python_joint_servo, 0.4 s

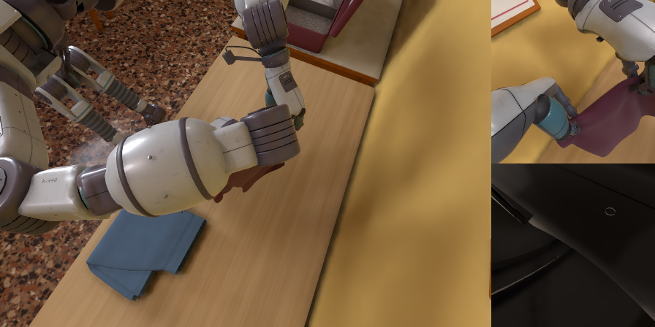R joints 128 42 -84 78 126 -111 -100, 730 -237 1130, 7 -5 -100, -83 55 -9, 4, tips 25 38 155, 30 63 155, 9 63 155. L joints 127 25 -84 91 72 -64 38, 826 -96 1131, 8 -5 -100, -83 54 -9, 4, tips 19 -38 154, 30 -63 155, 3 -62 155. Torso joints 406. Base. Camera 841 -478 1699, -10 39 -91, 93 36 5
right.servo_j([2.234, 0.725, -1.474, 1.354, 2.200, -1.935, -1.746])
right.gripper.move(0.004)
right.move_thumb(0.025, 0.038, 0.155)
right.move_index(0.030, 0.063, 0.155)
right.move_middle(0.009, 0.063, 0.155)
left.servo_j([2.218, 0.439, -1.466, 1.595, 1.263, -1.119, 0.661])
left.gripper.move(0.004)
left.move_thumb(0.019, -0.038, 0.154)
left.move_index(0.030, -0.063, 0.155)
left.move_middle(0.003, -0.062, 0.155)
torso.move(0.406)
base.move(0.000, 0.000, 0.000)

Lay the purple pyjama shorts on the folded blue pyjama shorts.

right.servo_j([2.235, 0.726, -1.474, 1.356, 2.200, -1.935, -1.745])
right.gripper.move(0.000)
right.move_thumb(0.026, 0.082, 0.136)
right.move_index(0.028, 0.036, 0.142)
right.move_middle(0.007, 0.050, 0.148)
left.servo_j([2.219, 0.439, -1.466, 1.596, 1.262, -1.120, 0.663])
left.gripper.move(0.000)
left.move_thumb(0.026, -0.081, 0.137)
left.move_index(0.028, -0.036, 0.142)
left.move_middle(0.007, -0.049, 0.147)
base.move(-0.016, -0.047, 0.034)
